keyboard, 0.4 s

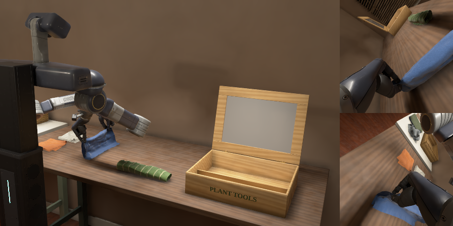R -449 622 1772, 24 97 9, -87 17 47, 0, tips 14 36 125, 17 50 125, 7 45 63, -10 43 56, -22 42 51. L -339 622 1973, 25 96 13, -88 17 45, 0, tips 13 -29 124, 18 -42 122, 7 -45 64, -10 -43 56, -22 -42 51. Base. Camera 1538, 1 25 97, 100 -2 0

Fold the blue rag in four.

R> a23 f20 w12 k1 e1 l3 L> a22 f20 w11 k1 e1 l2
